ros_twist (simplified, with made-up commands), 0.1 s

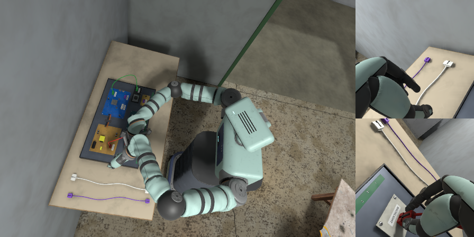R 555 66 867, 12 6 -99, 12 99 7, 1, tips 10 30 103, 17 50 105, 6 37 52. L 606 146 971, 33 -16 -93, -43 -90 0, 14, tips 13 -20 104, 13 -58 105, 5 -36 62. Base. Camera 482 359 1960, -14 -45 -88, -97 -12 21

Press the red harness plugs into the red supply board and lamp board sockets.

right_twist: {linear: {x: 0.000, y: 0.000, z: 0.000}, angular: {x: 0.00, y: 0.00, z: 0.00}}
right_gripper: {position: 0.000}
right_thumb: {thumb_x: 0.000, thumb_y: 0.000, thumb_z: 0.000}
right_index: {index_x: 0.000, index_y: 0.000, index_z: 0.000}
right_middle: {middle_x: 0.000, middle_y: 0.000, middle_z: 0.000}
left_twist: {linear: {x: 0.000, y: 0.000, z: 0.000}, angular: {x: 0.00, y: 0.00, z: 0.00}}
left_gripper: {position: 0.014}
left_thumb: {thumb_x: 0.000, thumb_y: 0.000, thumb_z: 0.000}
left_index: {index_x: 0.000, index_y: 0.000, index_z: 0.000}
left_middle: {middle_x: 0.000, middle_y: 0.000, middle_z: 0.000}
cmd_vel: {linear: {x: 0.000, y: 0.000}, angular: {z: 0.00}}
